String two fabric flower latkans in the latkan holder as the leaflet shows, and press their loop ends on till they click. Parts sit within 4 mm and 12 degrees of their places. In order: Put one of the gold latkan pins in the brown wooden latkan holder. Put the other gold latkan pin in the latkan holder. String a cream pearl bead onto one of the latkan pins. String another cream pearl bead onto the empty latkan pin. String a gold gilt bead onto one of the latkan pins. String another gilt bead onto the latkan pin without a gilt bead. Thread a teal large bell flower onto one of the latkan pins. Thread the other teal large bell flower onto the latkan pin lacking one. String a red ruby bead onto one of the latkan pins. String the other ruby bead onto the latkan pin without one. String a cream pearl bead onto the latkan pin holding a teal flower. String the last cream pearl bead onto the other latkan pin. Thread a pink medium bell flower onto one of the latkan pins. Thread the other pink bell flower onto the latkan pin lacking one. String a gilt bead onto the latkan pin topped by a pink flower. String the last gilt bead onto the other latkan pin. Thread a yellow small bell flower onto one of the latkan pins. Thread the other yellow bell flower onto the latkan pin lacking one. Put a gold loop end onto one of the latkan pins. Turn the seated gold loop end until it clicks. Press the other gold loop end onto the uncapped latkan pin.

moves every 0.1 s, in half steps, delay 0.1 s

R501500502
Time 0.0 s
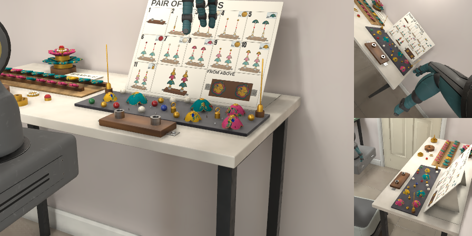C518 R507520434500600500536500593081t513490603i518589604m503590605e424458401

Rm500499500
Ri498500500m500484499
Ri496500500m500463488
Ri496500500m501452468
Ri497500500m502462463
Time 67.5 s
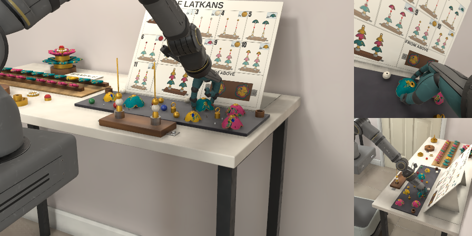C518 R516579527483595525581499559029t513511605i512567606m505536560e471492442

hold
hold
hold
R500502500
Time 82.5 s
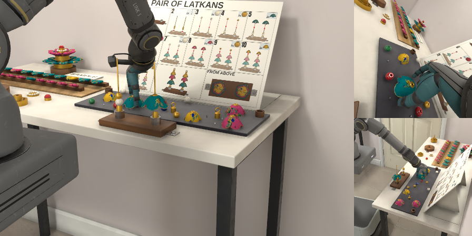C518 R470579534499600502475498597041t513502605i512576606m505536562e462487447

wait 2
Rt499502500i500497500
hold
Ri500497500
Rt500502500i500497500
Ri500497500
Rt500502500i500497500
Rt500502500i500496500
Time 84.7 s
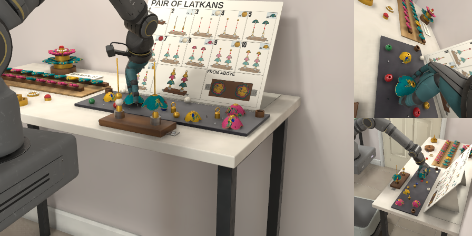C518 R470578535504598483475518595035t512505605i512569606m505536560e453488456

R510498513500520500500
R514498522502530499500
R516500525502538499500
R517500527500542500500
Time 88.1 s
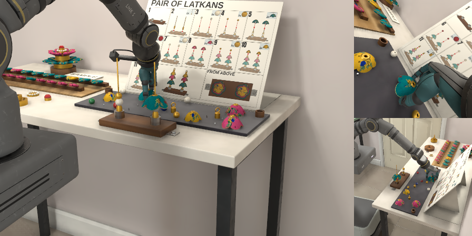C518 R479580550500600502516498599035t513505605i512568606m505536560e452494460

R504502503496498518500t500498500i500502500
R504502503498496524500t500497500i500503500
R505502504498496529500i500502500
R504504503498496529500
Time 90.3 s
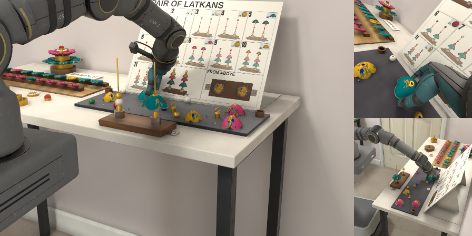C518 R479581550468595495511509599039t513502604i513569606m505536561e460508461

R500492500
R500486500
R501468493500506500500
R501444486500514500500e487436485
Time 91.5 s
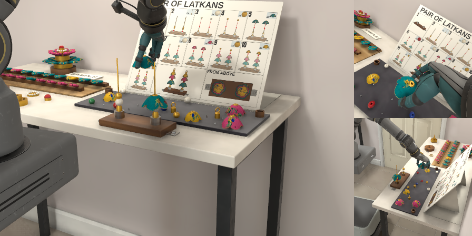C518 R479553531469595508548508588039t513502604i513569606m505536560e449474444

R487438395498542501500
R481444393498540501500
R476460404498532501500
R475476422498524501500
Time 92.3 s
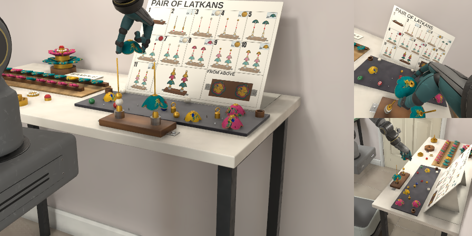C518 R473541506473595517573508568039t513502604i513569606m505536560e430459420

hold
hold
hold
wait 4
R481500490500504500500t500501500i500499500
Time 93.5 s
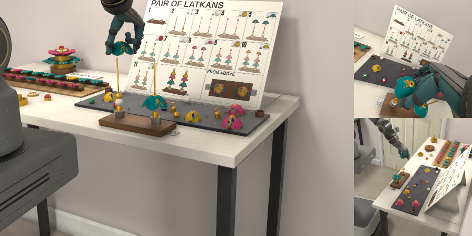C518 R468542503474595518575509565039t513501604i513569606m505536560e428458416

R491530496
R500532500
R503526501
R505522502t500502500
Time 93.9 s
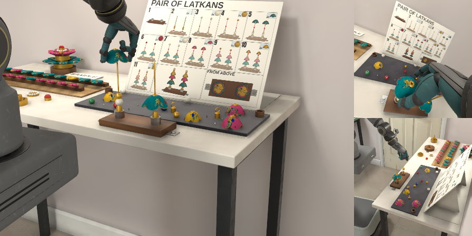C518 R466546502474595518576509564039t513501604i513569606m505536560e428458416

R505516502
R505512502
hold
hold
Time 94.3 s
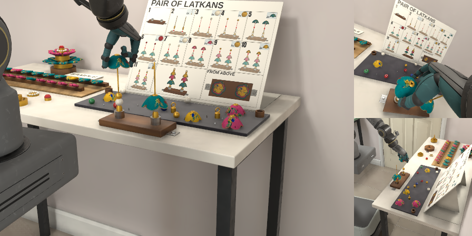C518 R466549502474595518576509564039t513502604i513570606m505536560e429459418

R501500502
Ri500498500
Rt500502500
R500510500
R499530498
R499560498t500502501
R500586500
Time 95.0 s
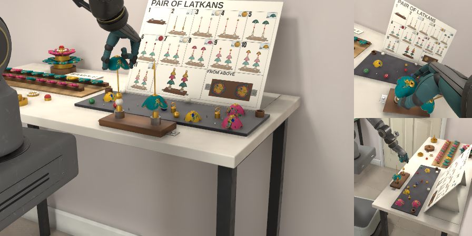C518 R466550502474595518576509564038t513502604i513570606m505536560e429459419

R500594500i500497500
R502582499
R502556499i500498500m500500502
R500530500i500499500m500500501
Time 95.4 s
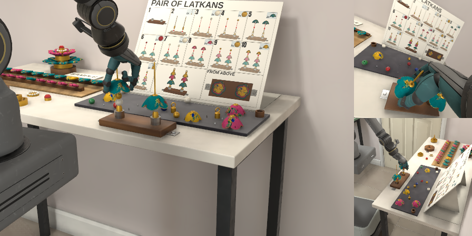C518 R466564502474595518576509564038t513502605i513569606m505536560e436462427

hold
Rm500500499
hold
hold
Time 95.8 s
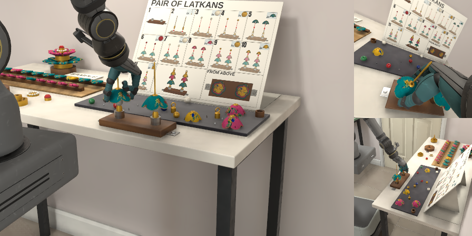C518 R466568502474595518576509564039t513502605i512570606m505536560e440463428

Rt500501500i500499500
Rt500499500i500499500m500500501
Ri500501500
Rt500498500i500502500
Rt500498500i500503500
Rt500497500i500504500
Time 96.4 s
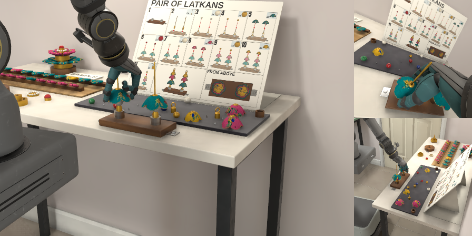C518 R466568502474595518576509564041t513500605i512571606m505536561e440463428

R503502501t500499500i500507500
Rm500500501
Rt500502500
R500500500
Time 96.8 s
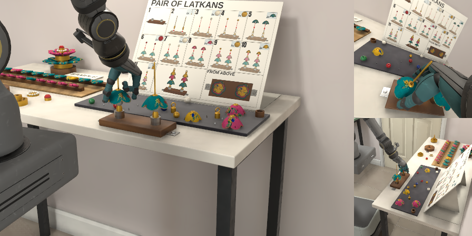C518 R466569502474595518576509564046t513499605i512578606m505536561e440463428

R501482497t500504500i500496500
R504454491t500509500i500490500
R503428494500502500500t500510500i500490500
R500416500502506499500t500510500i500490500
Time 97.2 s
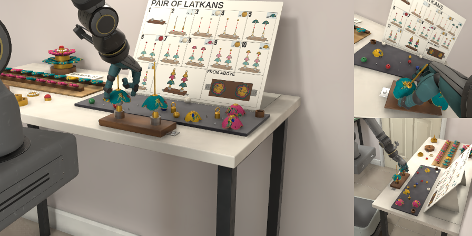C518 R466565502474595518576509564037t513504605i512572606m505536562e438462427

R495416507502510499500t500509500i500490500
R491420517502512499500t500508500i500495500
R482432542501518497500t500508500i500494500
R471448574503524496500t501508498i502487497
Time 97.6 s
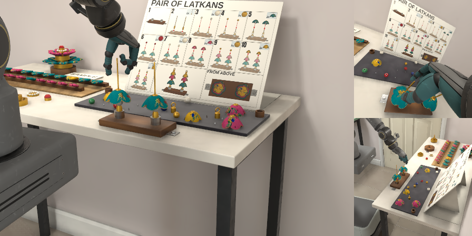C518 R465551503475595521579508560022t512515605i512562606m505536562e429459421

R468496594502530495500t500501500i500497500
R472548596503532494500t500504499i500495499
R483598576503530494500t500500501i499505501
R493622557504528495500
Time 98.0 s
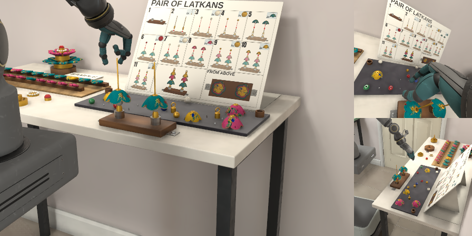C518 R461552517481595524588505547014t513520604i513556605m505536562e425461428

R503618533503520496500t500499500
R510600517503514498500
R511568508
R510540501
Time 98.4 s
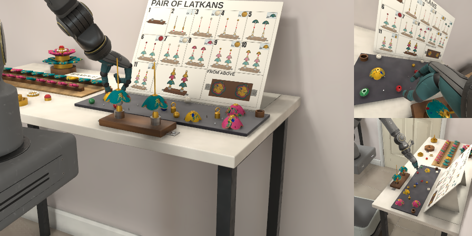C518 R461570523486595527593503537016t513520604i513559605m505536562e416471447

R505518502
hold
R502502499
hold
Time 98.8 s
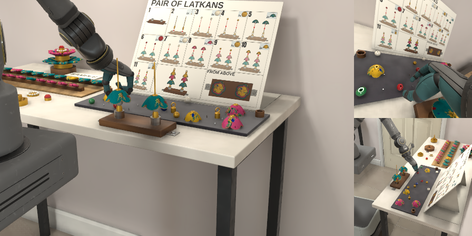C518 R461574523487595528593502536016t513519604i513559605m505536562e413475451

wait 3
R495514512
R492528523
R490538526
R494534522
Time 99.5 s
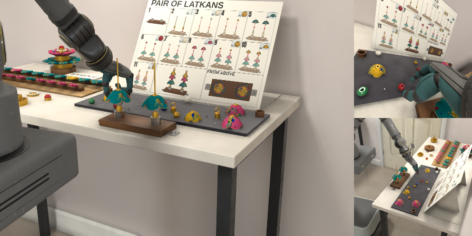C518 R461575524487595528593502536016t513519604i513559605m505536562e412476453

R497522511
hold
hold
hold
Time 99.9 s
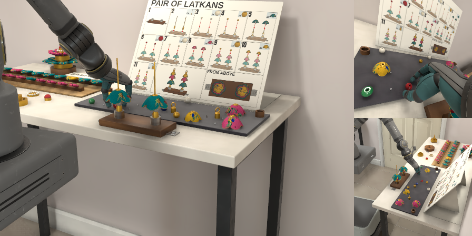C518 R460580527487595528593502536016t513519604i513559605m505536562e411480456

Rt500503500i500497500
Rt500505500i500495500
Ri500494500
Rt500504500i500494500
Rt500503500i501494500
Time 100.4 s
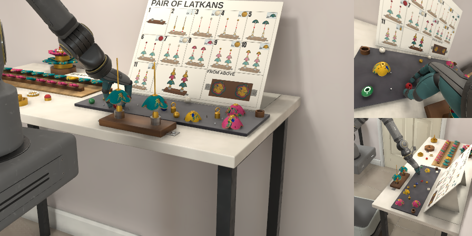C518 R460580527487595528593502536010t513523604i513555606m505536562e411480456

Rt500503500i501494500
Rt500499500i501497500
Rt500503499i500495498m500500499
Rt500504499i500496498m500500498
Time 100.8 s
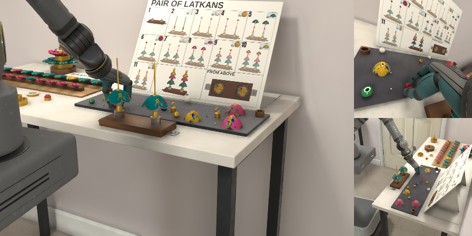C518 R460580527487595528593502536007t513524605i513551606m505536562e411480456

Rt500507499i500495499m500500497
R503494501
R503472498m500500498
R504444495t501504499i501495498m500500498
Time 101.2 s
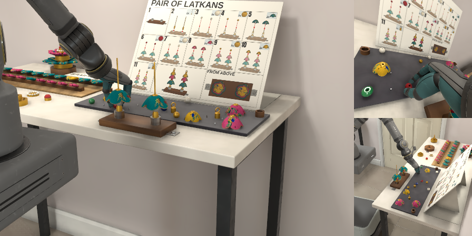C518 R460579527487595528593502536006t513525605i513551606m505536559e411480456

R511412487500498500500
R519392478500496500500
R526380465500494500500
R528378457498494501500
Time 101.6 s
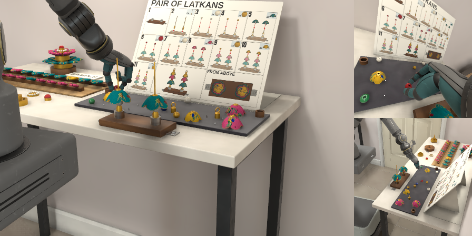C518 R462566525486595528593502537006t513524605i513550605m506537558e416472449

R527382446498492501500
R527390434498492501500
R524404420500492500500
R518422410500494500500
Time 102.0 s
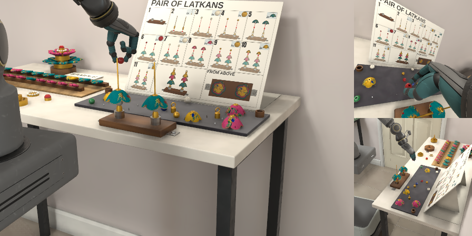C518 R466547516485595527591502541006t513524605i513550605m506536558e425462431

R508456413500494500500
R500486427
R495506450
R495508471
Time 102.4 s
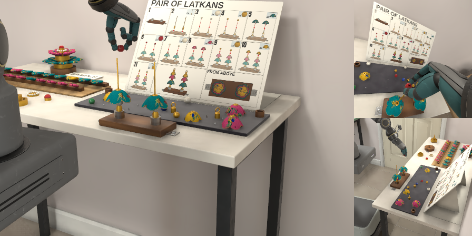C518 R467539502484595527590502544006t513524605i513550605m506536558e427458412

hold
hold
hold
hold
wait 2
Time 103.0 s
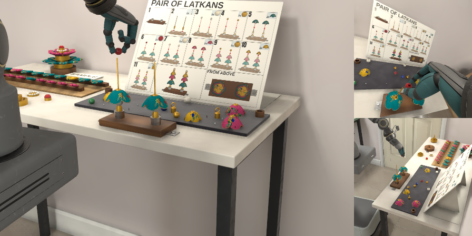C518 R467540500484595527590502544006t513524605i513550605m506536558e427458409

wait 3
R495504507
R489506513
R490510515
R494514510
R503516505
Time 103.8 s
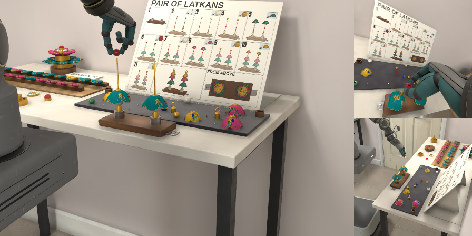C518 R465541501484595527590502544006t514524605i513550605m506536558e427458410

R506520503
R505530502
R503542501
R500564500
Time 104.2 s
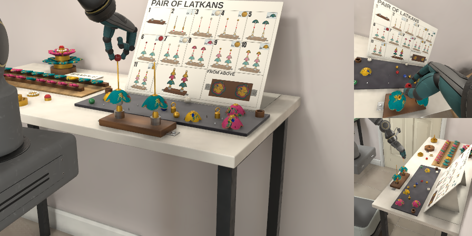C518 R466545502484595527590502544006t514524605i513550605m506536558e427458413

R500578500
R500578500
R497562499
R497538499
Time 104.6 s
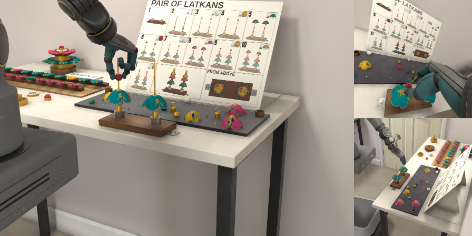C518 R466557502484595527590502544006t514524605i513550605m506536558e427459422

hold
hold
hold
hold
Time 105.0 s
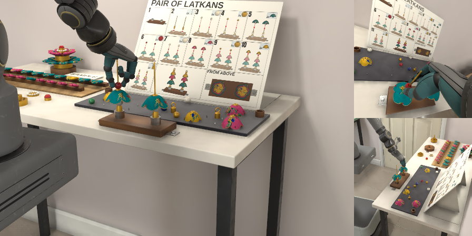C518 R465560502484595527590502544006t514524605i513550605m506536558e426460426

hold
hold
R503498501
R504498503
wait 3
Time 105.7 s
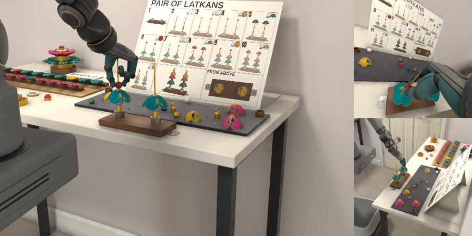C518 R466560502484595527590502544006t514524605i513550605m506536558e426460426

Rt499504499i500497499
R502502499t500501500i500499500
Rt500499500i500501500
Rt500498500i500501500
R501500502t500498500i500502500
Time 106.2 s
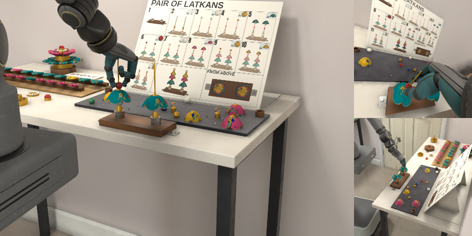C518 R466560502484595527590502544007t513524605i513551606m506536558e426460426

Rt500497500i500503500
Rt500495500i500507500m500500501
Rt500497500i500507500m500500502
Rm500499503
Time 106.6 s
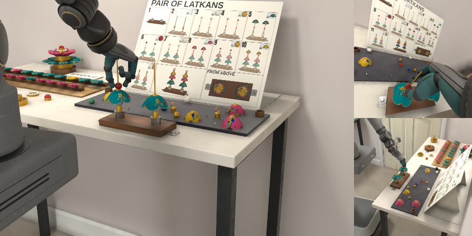C518 R466560502484595527590502544012t513521605i513554605m506536558e426460426

hold
R508496489m500500502
R519488469500502500500m500501502
R540474469500510500500
